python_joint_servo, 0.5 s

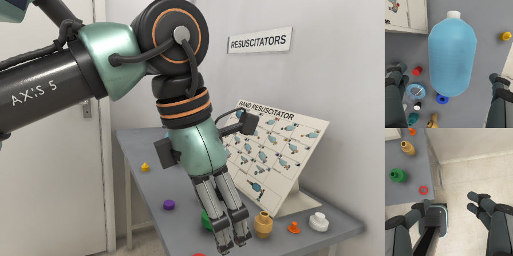R joints -10 11 125 10 -95 96, 419 -266 197, 32 1 -95, 1 -100 -1, 67, tips 0 -42 146, 12 41 146, -12 41 146. L joints 32 22 59 18 -92 -5, 567 426 150, 0 0 -100, -100 -10 0, 126, tips 0 83 141, 12 -81 142, -12 -81 142. Torso joints 937. Base. Camera 293 -524 396, 30 92 -25, 95 -30 4
right.servo_j([-0.182, 0.191, 2.175, 0.177, -1.659, 1.677])
right.gripper.move(0.067)
right.move_thumb(0.000, -0.042, 0.146)
right.move_index(0.012, 0.041, 0.146)
right.move_middle(-0.012, 0.041, 0.146)
left.servo_j([0.561, 0.378, 1.024, 0.323, -1.610, -0.094])
left.gripper.move(0.126)
left.move_thumb(0.000, 0.083, 0.141)
left.move_index(0.012, -0.081, 0.142)
left.move_middle(-0.012, -0.081, 0.142)
torso.move(0.937)
base.move(0.000, 0.000, 0.000)

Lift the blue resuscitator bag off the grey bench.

right.move_thumb(0.000, -0.043, 0.146)
right.move_index(0.012, 0.042, 0.146)
right.move_middle(-0.012, 0.042, 0.146)
left.servo_j([0.554, 0.365, 0.991, 0.306, -1.577, -0.089])
left.move_thumb(0.000, 0.082, 0.142)
left.move_index(0.012, -0.080, 0.143)
left.move_middle(-0.012, -0.080, 0.143)
